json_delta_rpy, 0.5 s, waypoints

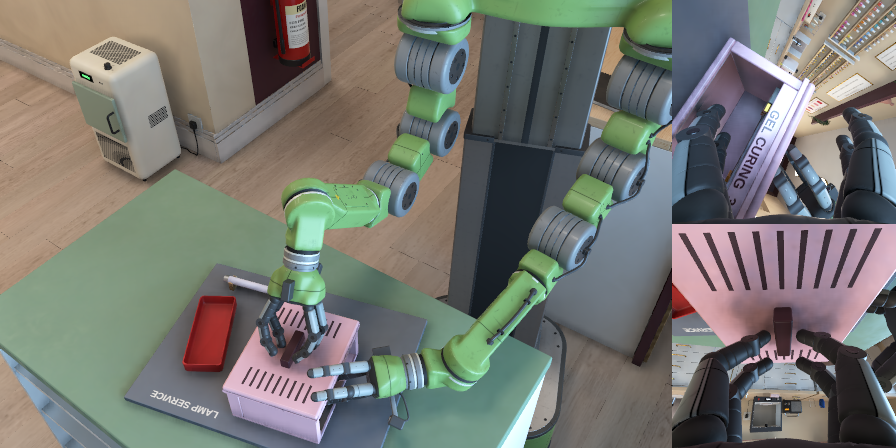R 616 -317 134, 51 -2 -86, 4 100 1, 28, tips 18 -22 147, 18 22 147, -18 22 147, -18 -22 147. L 659 -254 101, 46 -89 -1, 43 21 88, 126, tips 18 74 147, 18 -74 147, -18 -74 147, -18 74 147. Base. Camera 1236 15 1077, -68 -26 -69, -31 95 -4

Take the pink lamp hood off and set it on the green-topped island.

{"right": {"position": {"x": 2.0, "y": -0.4, "z": -3.0}, "rotation": {"roll": 0.0, "pitch": -0.1, "yaw": 0.0}, "grip": 0.17, "thumb": {"thumb_x": 0.0, "thumb_y": 4.1, "thumb_z": -0.1}, "index": {"index_x": 0.0, "index_y": -4.0, "index_z": 0.0}, "middle": {"middle_x": 0.0, "middle_y": -4.0, "middle_z": 0.0}, "ring": {"ring_x": 0.0, "ring_y": 4.0, "ring_z": 0.0}}, "left": {"position": {"x": 0.3, "y": -0.5, "z": -1.5}, "rotation": {"roll": 0.1, "pitch": 0.1, "yaw": 0.1}}, "base": {"forward": 0.0, "left": 0.1, "turn_left": 0.0}}
